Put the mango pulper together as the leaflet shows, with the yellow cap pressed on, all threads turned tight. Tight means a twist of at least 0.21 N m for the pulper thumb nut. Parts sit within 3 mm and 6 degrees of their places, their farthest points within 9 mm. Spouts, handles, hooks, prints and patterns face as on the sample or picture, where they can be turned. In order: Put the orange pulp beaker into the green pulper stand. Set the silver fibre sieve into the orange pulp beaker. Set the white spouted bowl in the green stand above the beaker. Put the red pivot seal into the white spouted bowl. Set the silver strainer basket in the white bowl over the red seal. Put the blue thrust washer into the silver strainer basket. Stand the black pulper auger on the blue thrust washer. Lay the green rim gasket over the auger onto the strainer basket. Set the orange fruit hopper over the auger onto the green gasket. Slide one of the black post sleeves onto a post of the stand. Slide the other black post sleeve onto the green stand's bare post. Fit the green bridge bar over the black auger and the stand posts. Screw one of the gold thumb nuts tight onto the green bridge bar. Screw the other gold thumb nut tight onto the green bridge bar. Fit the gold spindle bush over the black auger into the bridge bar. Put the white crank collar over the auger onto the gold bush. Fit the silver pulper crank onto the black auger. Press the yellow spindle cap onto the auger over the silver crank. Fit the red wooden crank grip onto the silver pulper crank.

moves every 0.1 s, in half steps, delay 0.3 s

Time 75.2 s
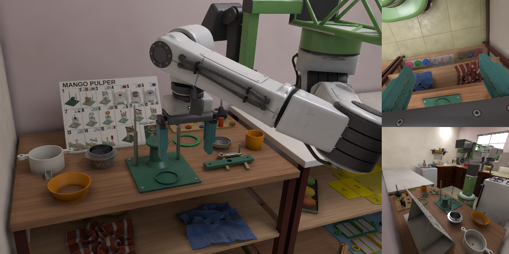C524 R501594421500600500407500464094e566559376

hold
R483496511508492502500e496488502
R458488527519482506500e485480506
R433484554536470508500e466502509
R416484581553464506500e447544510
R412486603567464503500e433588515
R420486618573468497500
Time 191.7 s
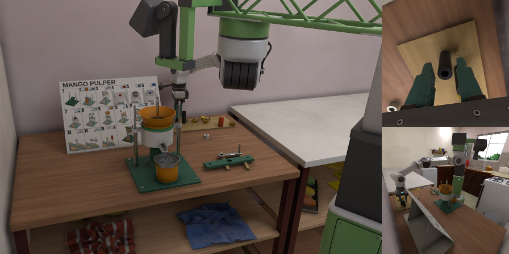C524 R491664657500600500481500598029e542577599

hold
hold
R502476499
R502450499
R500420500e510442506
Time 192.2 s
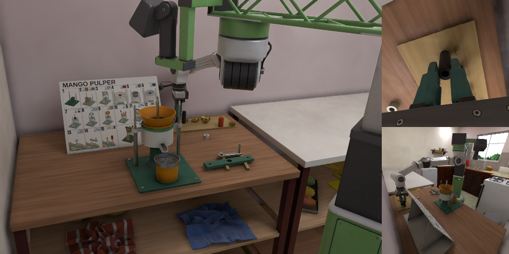C524 R491664657500600500481500598018e542577599

R499404498
R495396487500498500500
R490402469
R481422442499498498500
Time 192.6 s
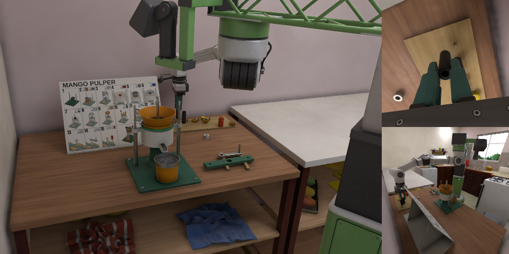C524 R491652657500600500481500598018e544571599

R473442419497496499500
R468456406498494501500
R466460402
R465460401500496500500
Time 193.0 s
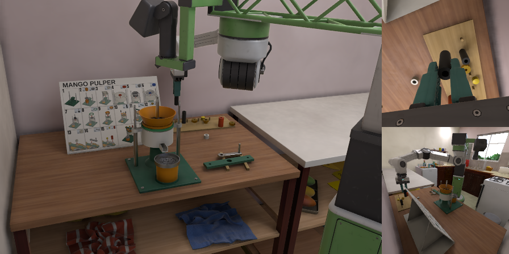C524 R488634648500600500480500598018e549556598

R466460402500496500500
R464458403498494501500
R464460403
R466460402498496501500e490478494
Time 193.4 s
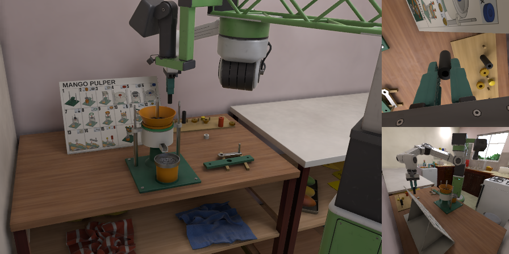C524 R481626628500600501476499597018e553545595

R466460402500496500500e496498500
R466458402500494500500e488502502
R466458402e478494501
R466460402499496498500e472500503
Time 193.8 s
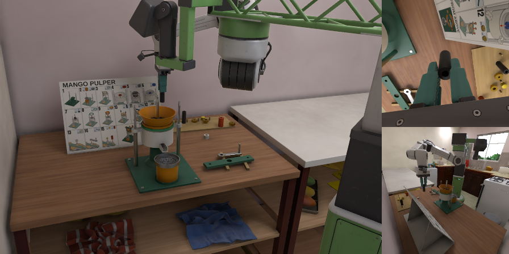C524 R474617608500600500473499596018e552537593

R467460404500494500500e465498503
R466460402498494501500e459500504
R466458402498496501500e452500503
R464460403500496500500e444498501
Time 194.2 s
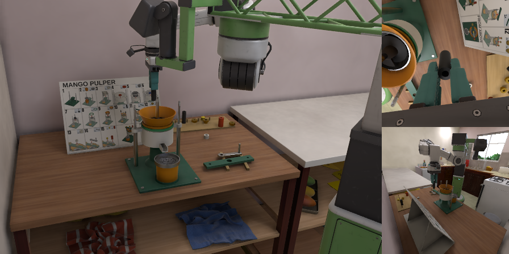C524 R467609587500600501470499595018e549536594

R467460404500496500500e436506500
R468464406500496500500e433502497
R470476414497496499500e434492492
R480502441e453494493
